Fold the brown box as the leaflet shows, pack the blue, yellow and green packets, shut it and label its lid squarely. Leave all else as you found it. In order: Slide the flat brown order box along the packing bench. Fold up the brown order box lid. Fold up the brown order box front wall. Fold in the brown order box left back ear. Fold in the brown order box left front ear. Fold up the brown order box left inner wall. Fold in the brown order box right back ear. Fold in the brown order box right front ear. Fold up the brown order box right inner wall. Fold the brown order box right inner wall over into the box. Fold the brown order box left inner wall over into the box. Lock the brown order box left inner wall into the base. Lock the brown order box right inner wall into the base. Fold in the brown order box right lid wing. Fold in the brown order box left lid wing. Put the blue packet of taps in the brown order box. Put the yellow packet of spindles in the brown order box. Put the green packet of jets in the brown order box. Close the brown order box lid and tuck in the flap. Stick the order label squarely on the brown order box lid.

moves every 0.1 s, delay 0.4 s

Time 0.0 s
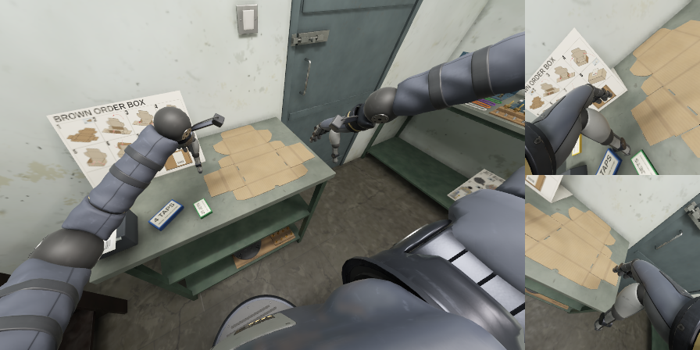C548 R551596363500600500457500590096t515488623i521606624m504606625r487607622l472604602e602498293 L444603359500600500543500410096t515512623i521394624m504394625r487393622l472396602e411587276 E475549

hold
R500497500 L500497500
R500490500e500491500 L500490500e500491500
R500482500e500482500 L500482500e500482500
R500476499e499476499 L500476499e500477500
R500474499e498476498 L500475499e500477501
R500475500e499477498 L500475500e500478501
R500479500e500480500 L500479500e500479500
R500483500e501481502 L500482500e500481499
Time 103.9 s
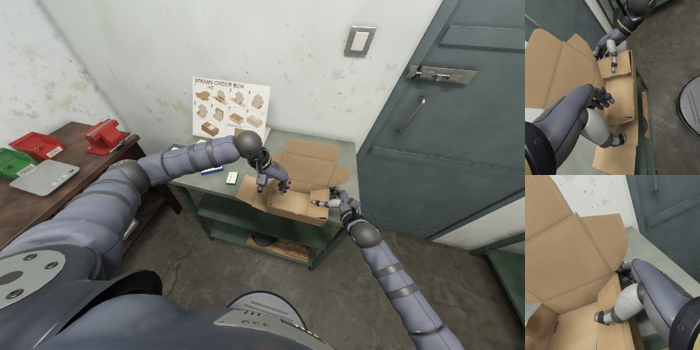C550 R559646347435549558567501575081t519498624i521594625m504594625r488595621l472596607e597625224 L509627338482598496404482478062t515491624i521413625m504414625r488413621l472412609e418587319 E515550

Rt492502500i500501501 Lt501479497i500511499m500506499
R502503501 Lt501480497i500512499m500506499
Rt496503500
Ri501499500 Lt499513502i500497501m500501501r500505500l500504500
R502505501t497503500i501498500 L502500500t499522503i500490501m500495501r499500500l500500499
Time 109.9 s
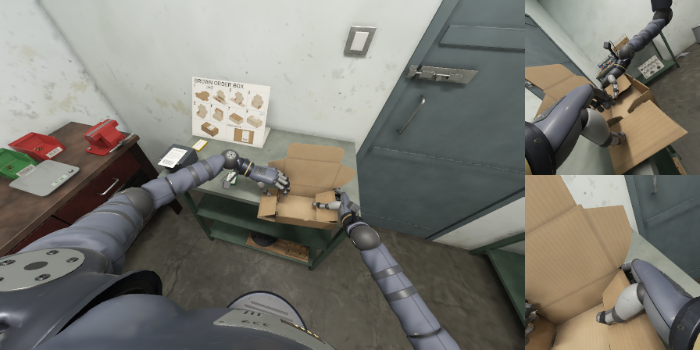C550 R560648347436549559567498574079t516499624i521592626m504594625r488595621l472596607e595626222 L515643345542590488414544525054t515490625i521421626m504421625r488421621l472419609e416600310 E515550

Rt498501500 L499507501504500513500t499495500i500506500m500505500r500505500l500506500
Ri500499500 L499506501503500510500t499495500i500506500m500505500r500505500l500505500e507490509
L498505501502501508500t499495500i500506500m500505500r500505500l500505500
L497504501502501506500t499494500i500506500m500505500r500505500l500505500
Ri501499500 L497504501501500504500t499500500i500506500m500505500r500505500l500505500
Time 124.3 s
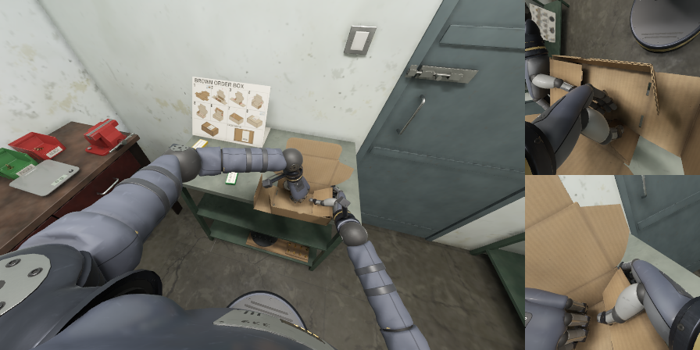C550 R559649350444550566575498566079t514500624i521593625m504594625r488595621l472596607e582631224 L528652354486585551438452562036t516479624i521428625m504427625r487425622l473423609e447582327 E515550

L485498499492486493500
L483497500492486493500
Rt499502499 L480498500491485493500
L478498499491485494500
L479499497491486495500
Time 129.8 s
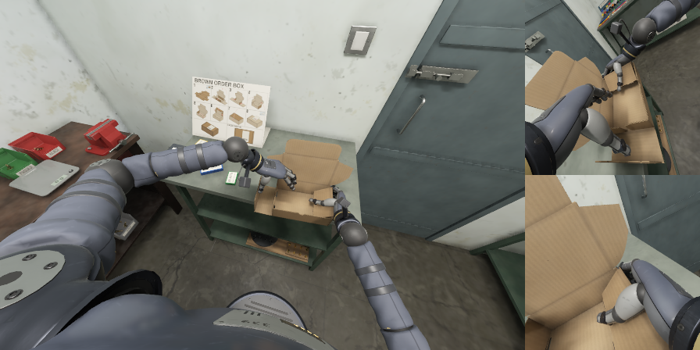C550 R559649350443550566575498566080t514499624i521594626m504594625r488595621l472596607e582631224 L510628343517598501402517494096t515513623i521394624m504393625r487393621l472398604e405583313 E515550

L466509505499506482500
L477511503499505483500
R500501500 L489514501499503484500
Ri499500500 L495516499498503485500
Rt498500500 L495517499498503485500
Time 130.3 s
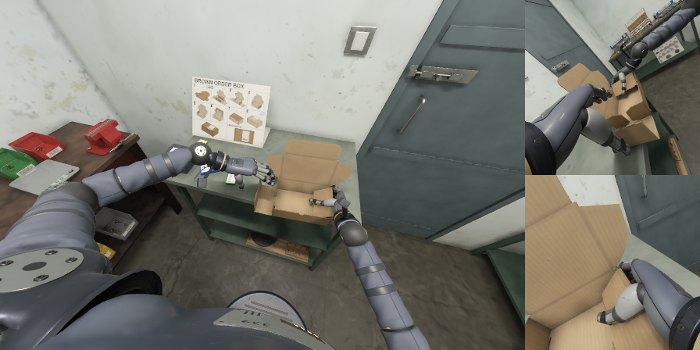C550 R559650350443550566575498566079t515500624i522594625m504594625r488595621l472596607e583631224 L492629345547588497412548505096t515512623i521394624m504394625r487393621l472398604e391588298 E515550

L497519499499502485500
L500523499499502484500e523532490
Rt499500500 L505528497498501485500e532538488
Ri500499500 L509530496498501487500e535536488
L507520497499500493500e524522493
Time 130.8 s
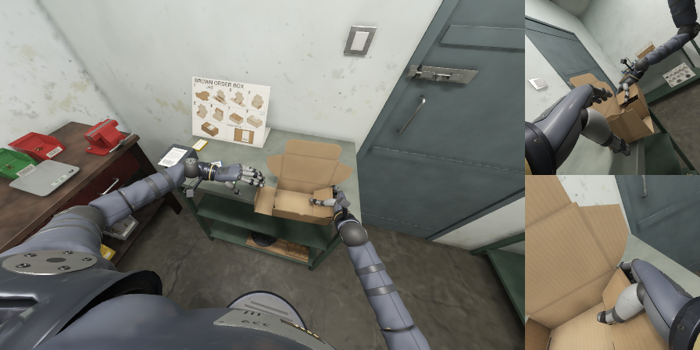C550 R559649350443550566575498566080t514500624i521595625m504594625r488595621l472596607e583631224 L489636345571570493430571507096t515512623i521394624m504394625r487393621l472398604e396601291 E515550

L503507499
hold
Ri501500500
hold
hold
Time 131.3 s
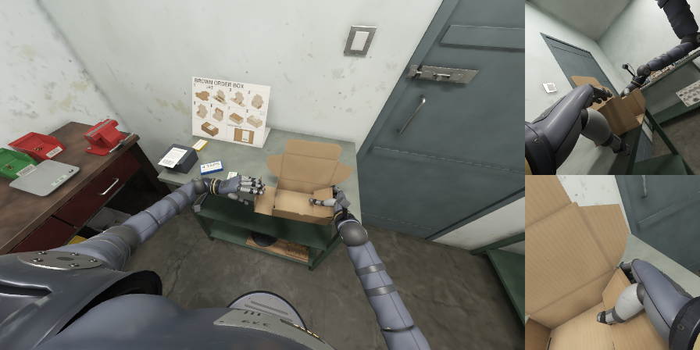C550 R559650350443550566575498566080t515500624i521594625m504594625r488595621l472596607e582631224 L492647344583556491445583507096t515512623i521394624m504394625r487393621l472398604e408615287 E515550

Rt499500499 L509501495
L518502490
L523502490
L523500494500499500500
Rt498499500 L520493497
L515486499500500500500
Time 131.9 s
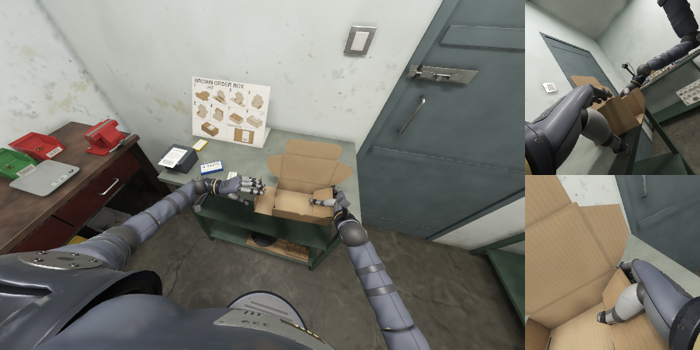C550 R559650350443550566575498566079t515500624i521594625m504594625r488595621l472596607e583631224 L494647342582556491444583506096t515512623i521394624m504394625r487393621l472398604e409616286 E515550

L512481502500503501500e498494510
Ri499500500 L512479504500504502500e499491516
L514480506501504504500t500499500
Rt499500501 L518484506501504506500
Ri500499500 L522488506501504507500t500498501
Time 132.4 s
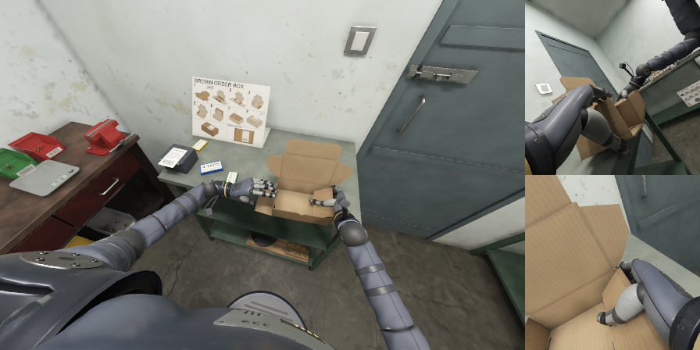C550 R559650350443550566575498566080t514499624i521594625m504594625r488595621l472596607e583631224 L504644340582556491444583506096t515513623i521394624m504394625r487393621l472398604e411617287 E515550

L523491506502503508500
L515495504t500497501
Rt499502500 Lt499496501
Ri501498501 Lt499495501
hold
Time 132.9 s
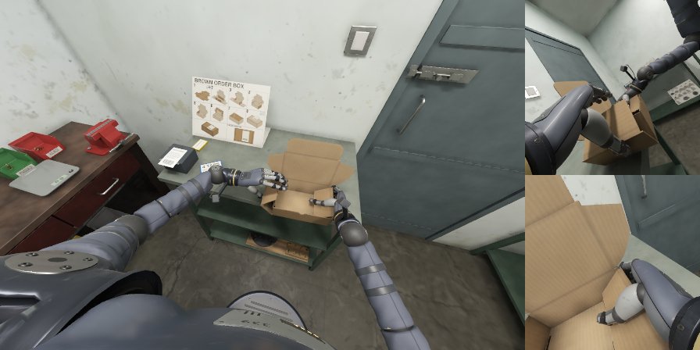C550 R559649350444550566575498566082t514498625i520595625m504594625r488595621l472596607e583631224 L513635343575564485437577512096t516515622i521394624m504394625r487393621l472398603e415612297 E515550

L501500501500500500500t499495501
Rt499501500
Ri500496501 Lt498496501
L500500500
Lt498496501
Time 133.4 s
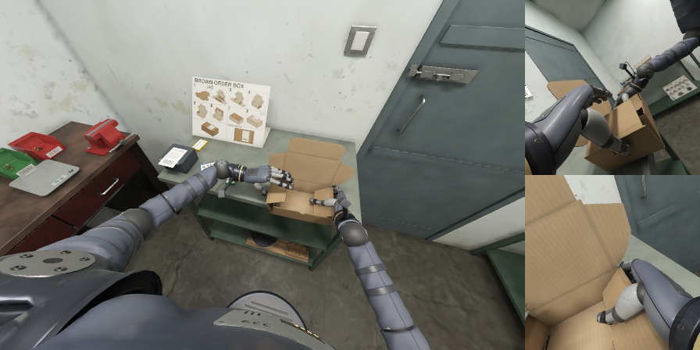C550 R559649350444550566575498566081t515499625i521596625m504594625r488595621l472596607e582631223 L516635344573567486435574513096t516513622i521394624m504394625r487393621l472398603e415611298 E515550

hold
Ri500496500 Lt498496500
hold
hold
hold
Lt499498501
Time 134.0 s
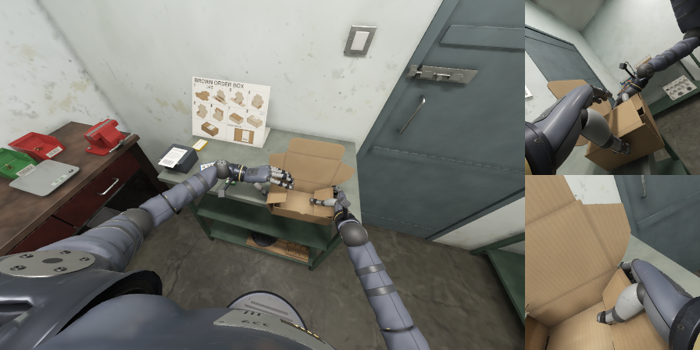C550 R559649350444550566575498566081t515499625i521595626m504594625r488595621l472596607e582631223 L516635344573567486434574513096t516511623i521394624m504394625r487393621l472397603e415611298 E515550

Rt499501500 Lt499492503i500505501m500505500r500506500l500505503
Ri501498501 L502502500500501501500t500492502i500512501m500512500r500513500l500510505
L502503500500502501500t500495501i500513500m500512500r500513500l500510505
L503503500500502501500t500499500i500512500m500512500r500512500l500511503
L503503500501501501500i500511500m500512500r500511500l500504502
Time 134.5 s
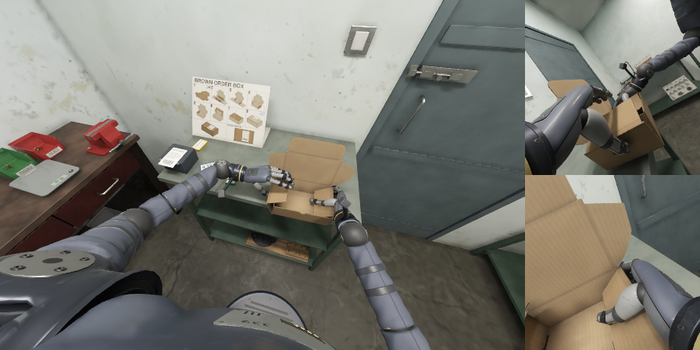C550 R559649350444550566575498566080t515499625i521594625m504594625r488595621l472596607e582631224 L515635344573567486434574513096t515510623i521394624m504394625r487393621l472397603e415611298 E515550

L502503501501500502500t499491501i500502500m500500501r500504500
L502503501t499488502i500499500m500496500l500498500
L502503501500500501500t499485501i500501500m500498500r500501500l500503500
Ri500497500 L502503500500500502500
L502503501r500503500
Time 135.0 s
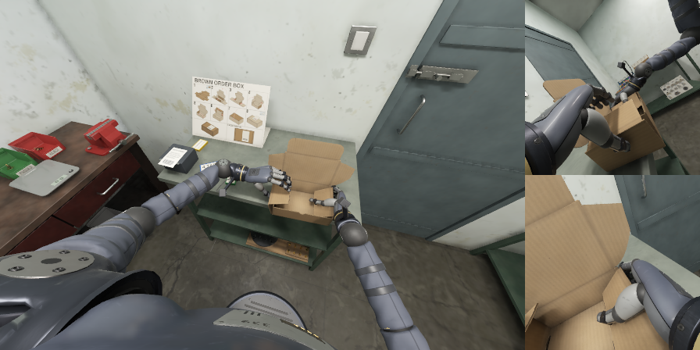C550 R559649350444550566575498566080t515500624i522594626m504594625r488595621l472596607e582631223 L516636344571569485433573515080t517508624i521414625m504413625r488413621l472411609e417611299 E515550

L502502501501500501500t498493500i500503500m500503500r500504500l500502500
Rt498501499 L502502501501500501500t499493500i500503500m500504500r500504500l500503500
L502502501501500502500i500503500m500504500l500503500
L502503501t499493500i500503500m500504500r500503500l500503500
Ri499498501 L503503501500500503500t499493500i500504500m500503500r500503500l500503500
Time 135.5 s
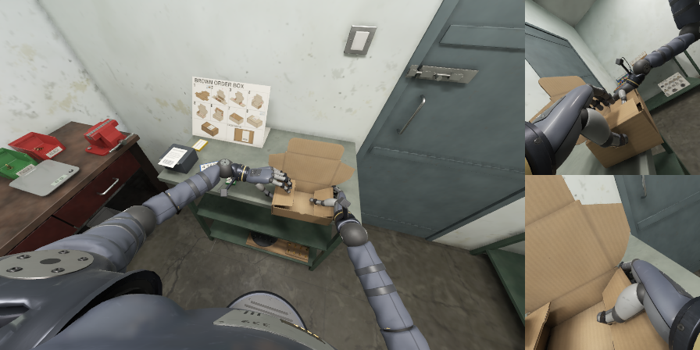C550 R559649350444550566575498566079t515500625i521594625m504594625r488595621l472596607e582631224 L517638344569571485431571515068t517496625i521415625m504410625r488415621l472413609e417611300 E515550

Rt499499500 L504504500501500507500t498493500m500503500r500504500l500503500
Ri500498501 L506504499503500511500t498492500i500503500m500503500l500503500
L507503498503500512500t498497500i500496500m500501500r500495500l500495500e498487512
L506503498503501510500t497498500m500499500e499487512
L504502499502500506500m500499500r500495500e500493507
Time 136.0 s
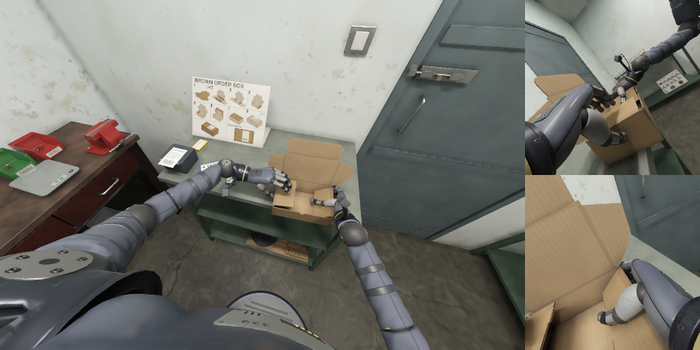C550 R560649350444550566575498566079t514501624i521594625m504594625r488595621l472596607e582631223 L518639345565575486427567515059t517492625i521420625m504416625r488420621l473419609e418610301 E515550

hold
Ri501496500 L501501500500500500500t497496499
Rt499499500 Lt497495499
Rt499499501 L502501499500500501500t498499500i500505500m500505500r500505500l500506500
Ri500497501 L503503497501500508500t499500500
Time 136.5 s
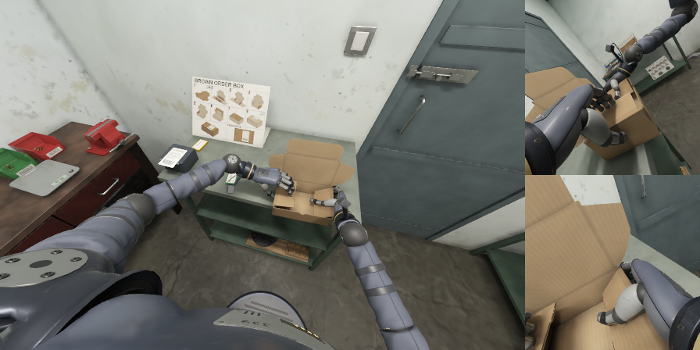C550 R560649351444550566576498566080t515500624i521595625m504594625r488595621l472596607e582631223 L519641344552585489417553518060t516492625i521417625m504417625r488416621l473414609e416605306 E515550

L503506496503500515500i500505500m500505500r500505500l500505500
Rt500502500 L503508497504500518500i500505500m500505500r500505500l500505500
L502509499504500518500i500505500m500501500r500505500l500505500
L500509500504500517500i500505500m500499500r500505500l500505500
Rt499502500 L499508500504500516500t500498500i500501500m500501500r500506500l500504500
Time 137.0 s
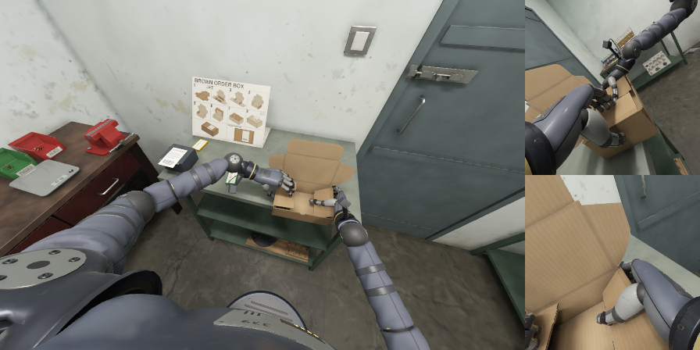C550 R559649350444550566575498566082t514497625i521595625m504594625r488595621l472596607e582631224 L520643344542591491411543519056t514493624i521422625m504421626r488421621l473420609e417602308 E515550

L498508500503500514500t501490500i500503499m500503499r500504500
L498507501502500512500i500503499m500504499r500503500l500502500
L498506501502500510500t501492500i500504500m500504500r500502500l500503500
L498505500502500507500t500495500i500505500m500504500r500503500l500504500
L497504501501500505500t500495500i500505500m500504500r500501500l500504500e502494504
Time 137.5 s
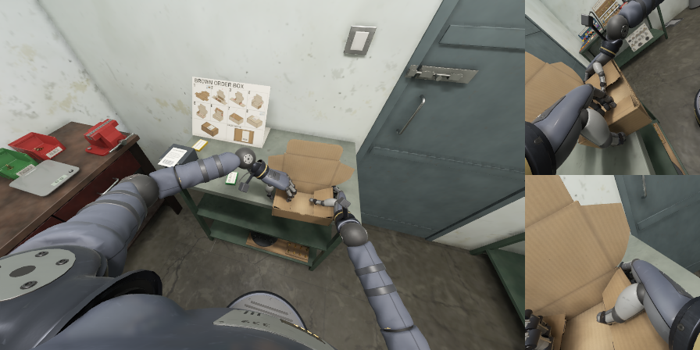C550 R559649350444550566575498566079t515500624i521594626m504594625r488595621l472596607e582631224 L519647344513599498403513521049t515489624i521426625m504424625r488429622l473427609e421595316 E515550

Rt498500500 L496504501t500495500i500505500m500504500r500501500l500504500
L496502501500500501500t500496500i500505500m500504500l500504500
L496502501t500496500i500506500m500504500l500504500
Ri500498500 Lt500496499i500506499m500504499l500504500
Ri500499500 L498501501500500499500t500495499i499507499m500504500l500504500
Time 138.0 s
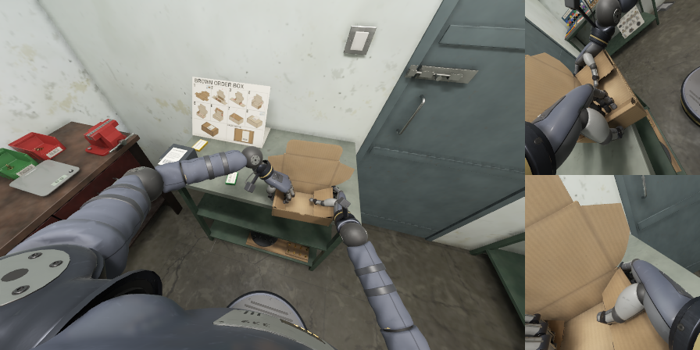C550 R559650350444550566575498566079t515500624i521593626m504594625r488595621l472596607e582631224 L517650344501600500402501521033t516479624i521431625m504430625r488431621l473432609e423592318 E515550

L497501501499500492500t500495499m500504500
L496501501497500485500t500495499i500507499r500501500l500502500
L495501501496500483500t500493499i500507499m500504499l499502500
Ri501500500 L495502502496500483500t500492498i500507498m500504499l499502500
L495502502496500482500t500492498i500508498m500504499r500501500l500502500
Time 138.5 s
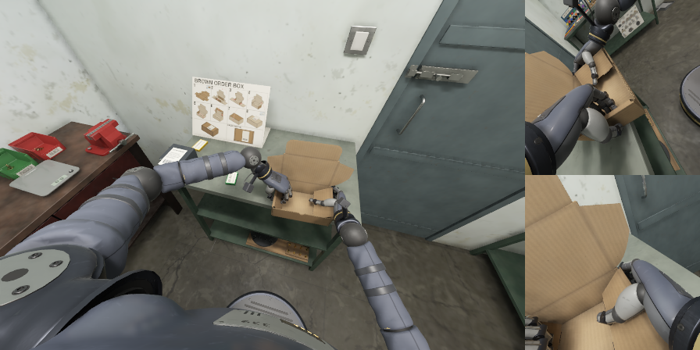C550 R559650350444550566575498566079t515499624i521593626m504594625r488595621l472596607e582631224 L516650344505600499402505521024t516475624i521435625m504435625r488432621l473438609e421593317 E515550

L495503501496500482500t500491498i500508498m500504499
L495504501496500482500i499509498m500505499r500501500
Ri499500500 L495504502496500484500t501490498i499510497r500502500
L497503501497500490500t501489498m500505498l501504499
L499503501499499496500i500511496m500506497
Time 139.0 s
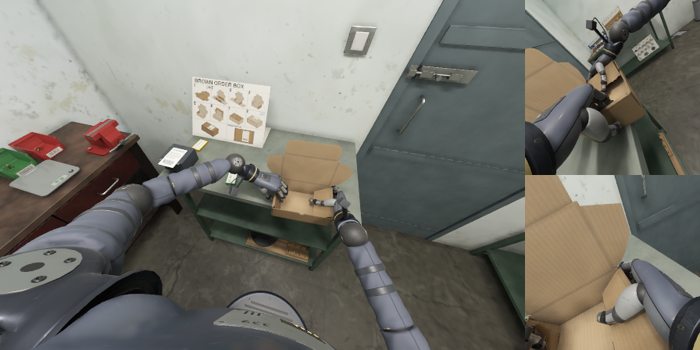C550 R559650350443550566575498566080t515499624i522594625m504594625r488595621l472596607e582631224 L514650345537593492409537520018t516471623i522438626m504437625r488433621l472438610e415602308 E515550

Lt501488497i499512496r500502500l501507498
hold
L500502501t501486497i499514496m501507497r500502499l501506498
L500499500
L500497500t501484496i500515495m500508497r500503499
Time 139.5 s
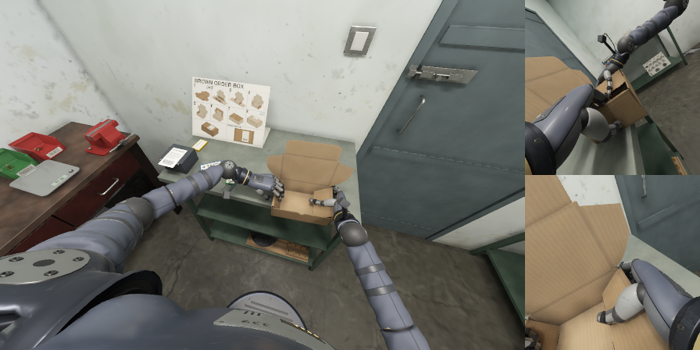C550 R559650351443550566575498566080t515499624i521594625m504594625r488595621l472596607e582631224 L514650345550586489416551519017t516470623i521437626m504437626r488435622l472435610e416607304 E515550

Lt501482494i499515494r500502500l501505499
hold
Lt502480493i499515494m501508496
Lt502479493r500502499
Lt502478493i500516494
Ri501500500 Lt502477492i499517493
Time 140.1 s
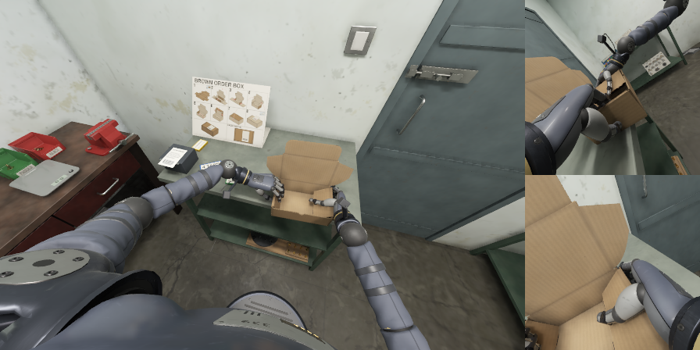C550 R559650350443550566575498566080t515499624i521594625m504594625r488595621l472596607e582631224 L514650344550586489416551518017t515471623i521439626m504438625r488437621l472436610e415606303 E515550

Lt502476492m500509496l501505499
Lt502475491
Lt503474490i499518492
L500498500t503473489
L500497500t503472489i499519492m500510495
Ri499500500
Lt503470488i500520491r500503500l501506499
hold
Lt504469487i499521491m501511495
Lt503467486i497522490r501504499
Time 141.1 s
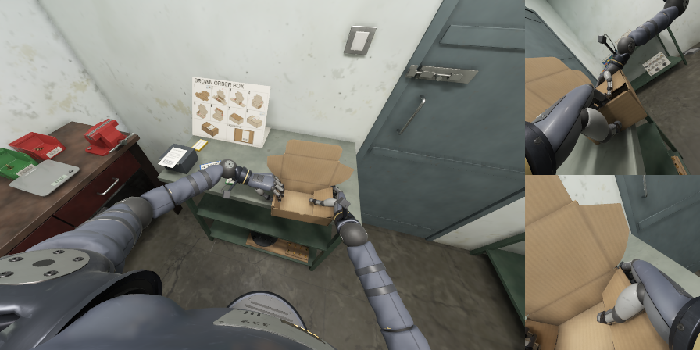C550 R559650350443550566575498566080t515499624i521594625m504594625r488595621l472596607e582631224 L514649344549586489416551518016t515470623i520439626m503438625r487437621l472436610e415606304 E515550

hold
Lt504466485i500523490m501512494l501507498
hold
L500501500
L499508500
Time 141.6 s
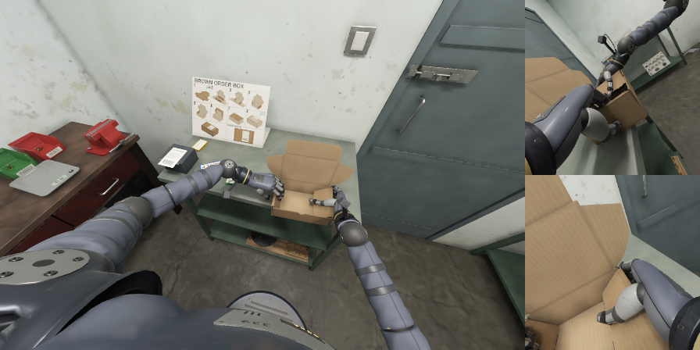C550 R559650350443550565575498566080t515499624i521595625m504594625r488595621l472596607e583631224 L514649344549586489416550519016t515470623i518439625m503439625r488438622l472437610e415606304 E515550

L498514500t500463484m501509496l500504499e503504498
L498521500e505506498
L498526500500500502500t501463482i490519491r500505498l499503500
L500526500501500509500
L502524499502500517500
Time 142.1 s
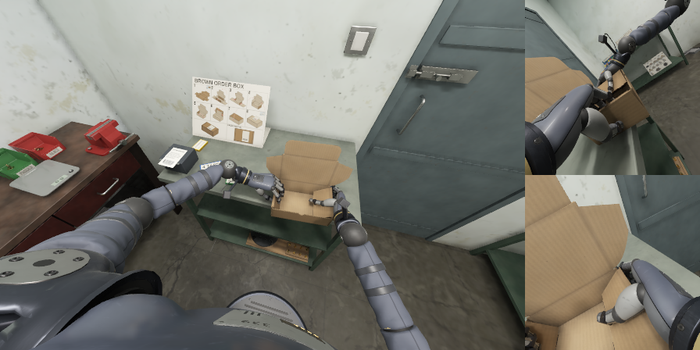C550 R559650351443550566575498566080t515499624i521594625m504594625r488595621l472596607e582631224 L514650345551586490416551518016t519471623i530440625m504440624r488439621l474438609e416606304 E515550

Ri501499500 L504521500503499520500t502468485i495525489r500506498
L504520500503499519500
L502520500501499513500
L500521501i495524490l500504499
Rt499499500i500499501
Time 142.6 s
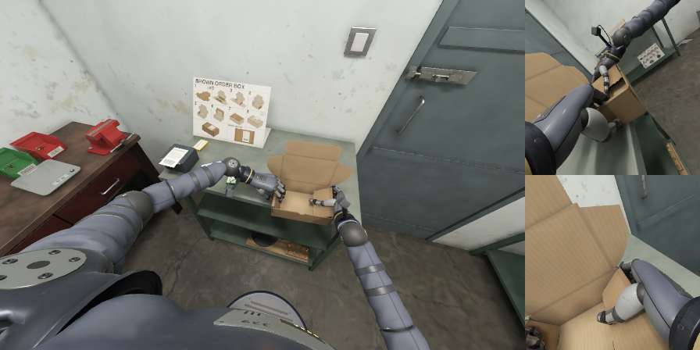C549 R559649351443550566575498566080t514500625i521595625m504594625r488595621l472596607e583632225 L514651346535594494409535521015t518467621i524436626m504436625r487436621l472437610e416601310 E515550

hold
L499519501
Ri500497500 L499514501499499502500
L500509501499499501500
L500504501499499500500
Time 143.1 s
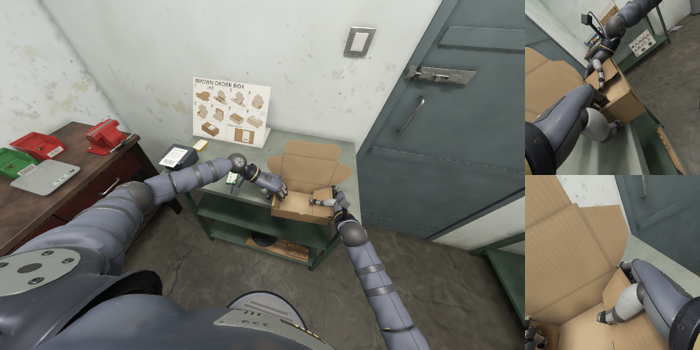C549 R559649351443549566575498566081t514499625i521596625m504594625r488595621l472596607e583632225 L515651346526596496406526522016t518468622i516438625m504438624r487438621l472439609e417599312 E515550

Rt499501499 L500499500499500499500
L500499500
hold
Rt499501500 L500500500500499500500
Ri500501500
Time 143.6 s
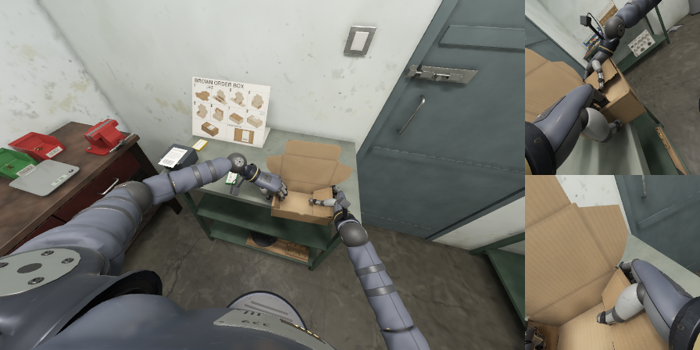C550 R559649350443550566575498566080t514498624i521593625m504594625r488595621l472596607e582631224 L514651344526597496406526522015t518469622i516438625m504438625r487438621l472440609e416598311 E515550

hold
hold
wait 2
Rt499500501
L499499501
hold
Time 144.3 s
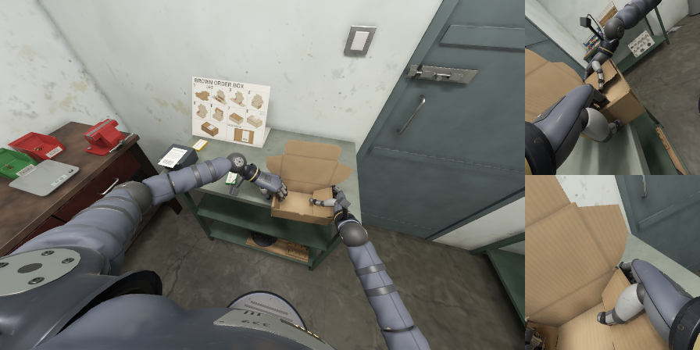C550 R559649350443550566575498566080t515499624i521594625m504594625r488595621l472596607e582631224 L514651344526597496406526522015t518469622i516438625m504438625r487439621l472440609e416598311 E515550

L500500501
hold
Ri499500500
Rt499502500 L500502501
L500506501
L499509501e500501499
L499512501
L499516501
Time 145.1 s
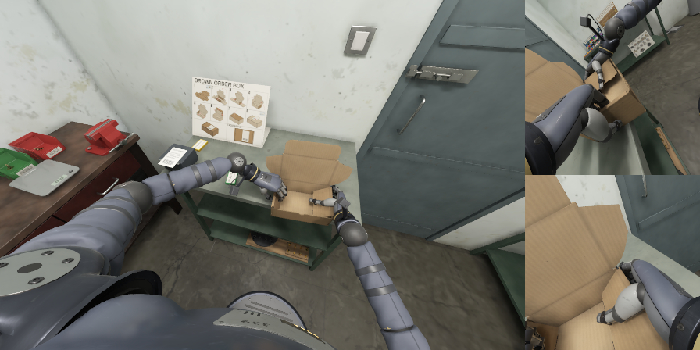C550 R559649350443550566575498566081t515499625i521595625m504594625r488595621l472596607e582631224 L514651345526597496406526523015t518469622i516438625m504438625r487439621l472440609e416599311 E515550

L499519501
Ri501499500 L499521501
hold
Ri501498500
Rt499499499i500498501
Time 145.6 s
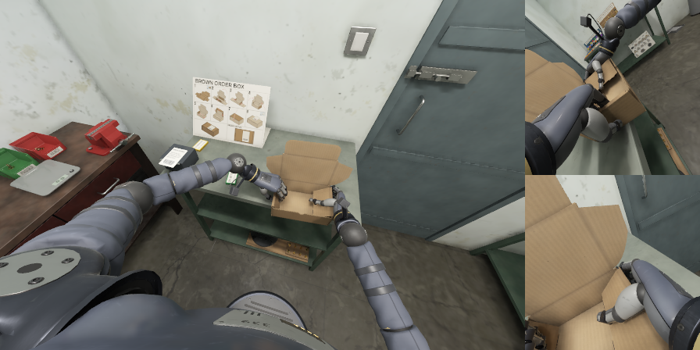C549 R559649351443550566575498566080t515500625i520595625m504594625r488595621l472596607e583631225 L514651346527596497407527523015t518468622i516438625m504438625r487438621l472440609e417599312 E515550

Ri500498501
Ri500497501
L499521501
L499522501
L499523501
hold
Ri500496500
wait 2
Rt499500501
Ri500498501
L499524501
L499525501
L499526501
L499527501
hold
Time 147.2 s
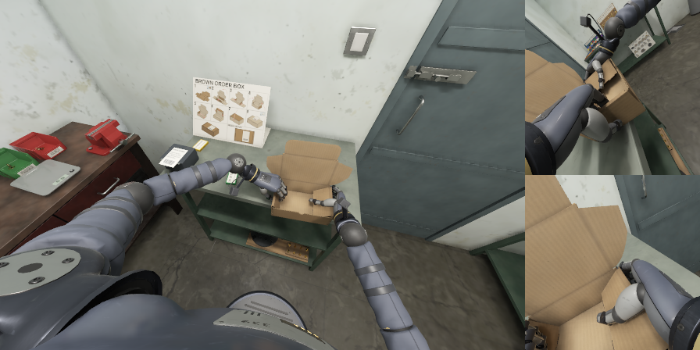C549 R559649351444549566575498566081t515498625i521595625m504594625r488595621l472596607e583632225 L514652346528596497407528523015t518468622i516438625m504438625r487438621l472440609e417599312 E515550

hold
Rt499502500 L499513501499499501500t501477491i503517494m500508497r501503499l501502500
Ri500495501 L499502500500500501500t500494498i501504499m500502499r500501500l500501500
L500500500499499504500t500501500i499499500m500499500r500499500l500499500
L500500499499497507500t500502500i499498500m500498500r500497500l500497500
L500499498500496509500t500502500i499498500m500497500r500497500
Rt499501499 L500500498500497511500l500497500
Ri500499500 L502502499501498514500i500499500r500498500l500498500e509486513
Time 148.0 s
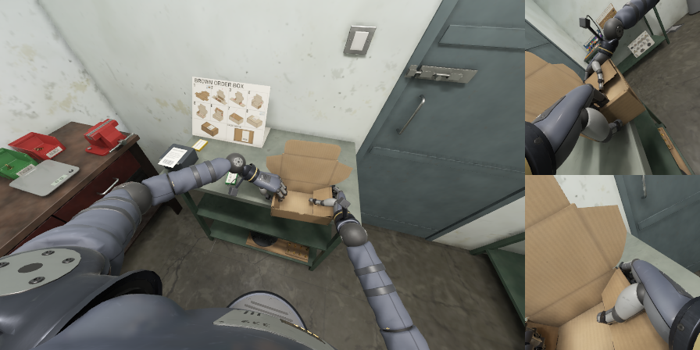C550 R559649350444550566575498566079t515499625i521593626m504594625r488595621l472596607e582631223 L514651344526597497406525524018t519469622i517436625m504436625r487437621l472439609e415598311 E515550

L503505498502499517500t499501501r500498500l500497500
Rt498500500 L503506499503500518500
L502505499504500517500t499500500
Ri499500499 L500504500503500511500i501501499
Li501502499m501501500
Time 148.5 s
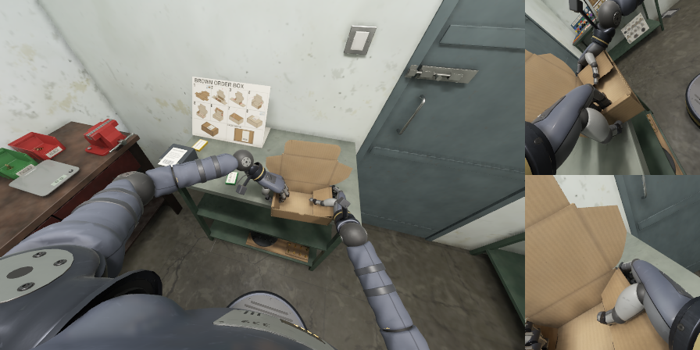C550 R559649350444550566575498566078t515500624i521592626m504594625r488595621l472596607e582631223 L514652344503600499402503519024t518471622i516432626m504433625r487433621l472435609e420592317 E515550

Ri499501499 Lt498504502i504502500r500502500l500498500
Rt498500500i500502500 Lt498499501i504504500r500505500l500502500
Lt499490499i503509499m500504499
Lt501475492i501516496m500508498r501503499
Rt499500500 Lt504465484i500523492m500511496r501506498
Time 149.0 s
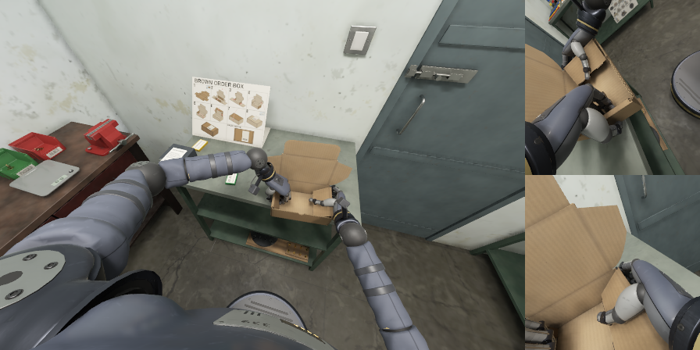C550 R559649351444550566575498566078t515500624i520592625m504594625r488595621l472596607e582632224 L514652344487599503403486519026t517472623i517431625m504432625r487433621l472433609e425590320 E515550

Lt504465483i500523491m500511496
Lt504464482i499525490m500514495l500503500
L500501500t504466483i499523491
Lt504472486m500509497l500504500
R501500500500500500500 L501500500500500500500i501519493r500502500
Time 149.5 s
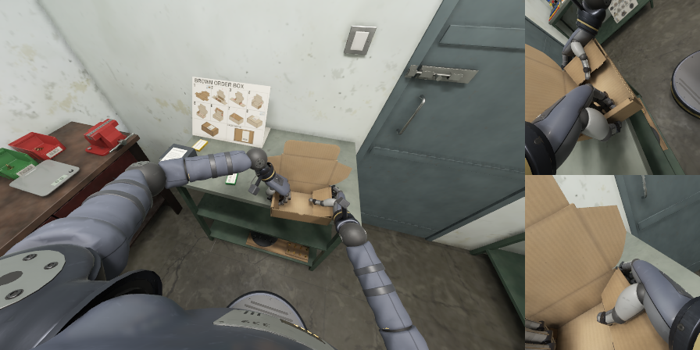C550 R559649350444550566575498566080t515499624i520594625m504594625r488595621l472596607e582632224 L514653344487599503403486519016t516467623i521436625m504436624r488437621l472436609e425590320 E515550

Lt504472486i500520493m501509498l500503500
Li499521492m501510497
Ri501500500 Lt504470485i499522491m501511497r500503499l500503500
Rt498500500
Rt498500501 Lt506469484i504522491m500511496l500502500
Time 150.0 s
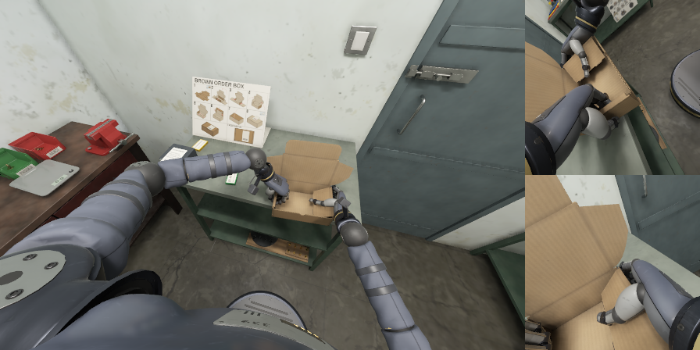C550 R559649350443550565575499566080t515499624i520594625m504594625r488595621l472596607e583631224 L513653344486599503403486519004t516460621i521441624m504441623r488440620l472440609e425590320 E515550

L500502500
L501503499
Rt499501500
L501503501t506468482m501510495
Rt499502500
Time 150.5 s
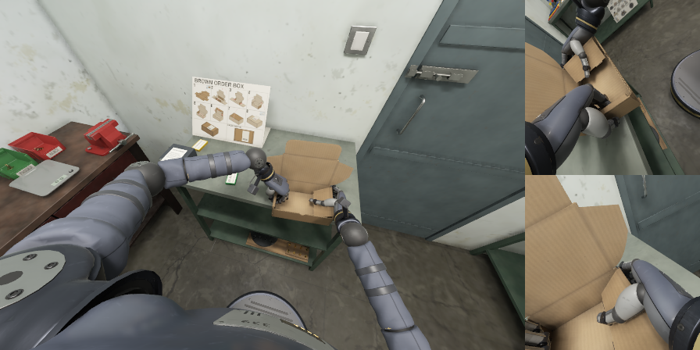C550 R559649350443550565575498566081t514498625i521594625m504594625r488595621l472596607e583631224 L513653344486599503403486519003t515461622i516442625m504442625r488442620l472443610e425590320 E515550

Ri499499501
L500503501499499497500
Rt500501500 L499502501498499493500
L498502501498499490500
L498502501498500490500i504522490l500502499
Ri500498500 L498501501498500490500
L498501501498499489500t505469483r500503499l500503499
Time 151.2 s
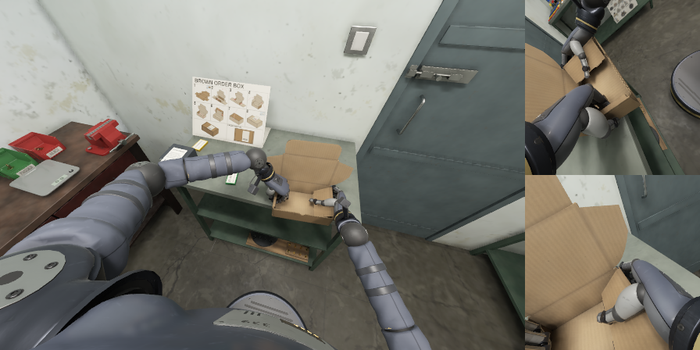C550 R559649350443550565575498566081t514499625i521595626m504594625r488595621l472596607e583631224 L513653344489599502402489519003t515461622i516443625m504442624r488442620l472444610e423591319 E515550

Ri501498500 L497501501498499489500
Rt499501499 L497500501498499489500
L498500502499499492500
R500501500 Lt505471484l500505499
hold
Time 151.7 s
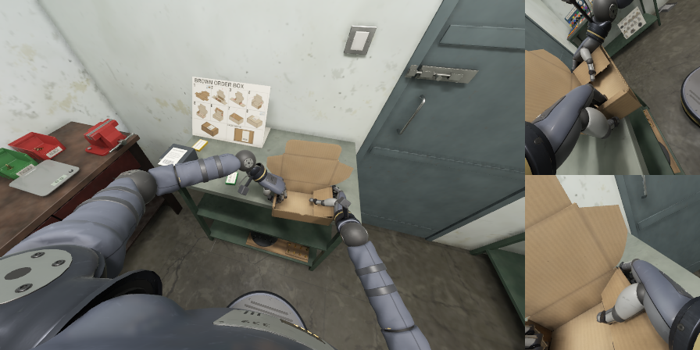C550 R559649350443550565575498566080t515499625i521594625m504594625r488595621l472596607e583631224 L513653344508600498402508519003t515460622i517442625m504442625r488441620l472442610e417594314 E515550

hold
Rt498499500i499499500
hold
Lt505472485i502523489l500504499
hold
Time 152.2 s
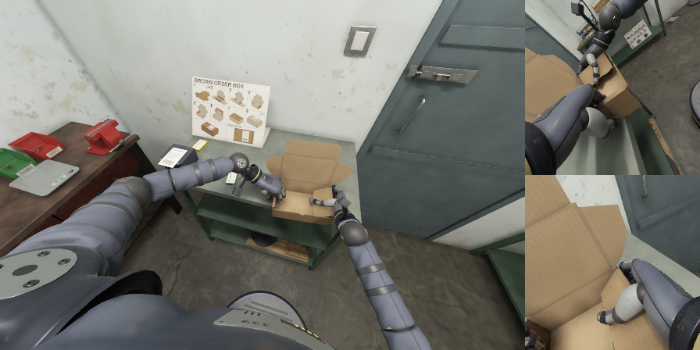C550 R559649350443550565575499566079t515500624i521594625m504594625r488595621l472596607e583631224 L512653344516599497403516520002t515459621i517442625m504442625r488441620l472441610e416596313 E515550

hold
Li498521490r500504498
hold
Lt502472486i496520491l499505498
L500501499
Ri500501500 L500501499
Li503522490l501505499
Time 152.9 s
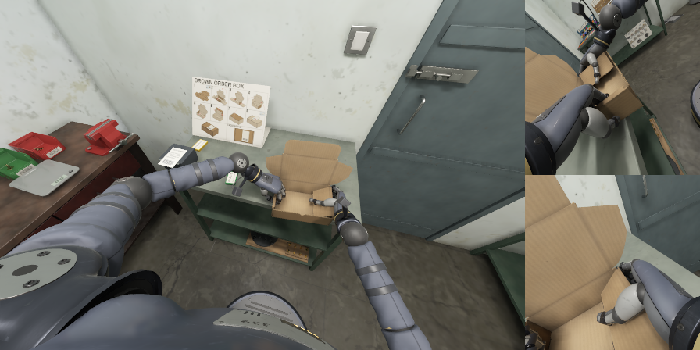C550 R559649350443550565575499566080t515499624i521594625m504594625r488595621l472596607e583631224 L512653344516599497403516519002t518460622i525443625m504442625r487442620l473441610e416596313 E515550

hold
Rt499500501
L500501500
R500500500501501500500 L500501501500500499500
R499500499501504500500 L499501506499503499500
R499501499501507500500 L499501510500505500500
R498501498500508500500t499501500e473507495 L499501512500507500500t502472486i502522489r501503499
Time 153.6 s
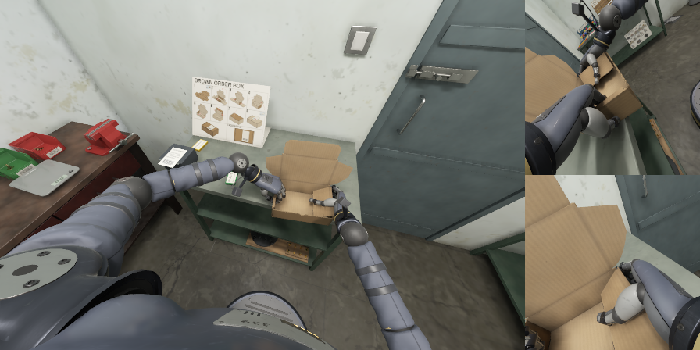C550 R559649350443550565575499566081t515498624i521595625m504594625r488595621l472596607e583631224 L512653344516599497403516520003t516460622i517443625m504442625r487442620l471442610e416596313 E515550

R498501498500507500500e479505496 L499502511500506500500
R499501499501505500500 L500505507501503503500
L501509503502500505500t500472486i499520491l501503499
Rt499501499 L501512500502499507500
Ri501499500 L500515500502498508500
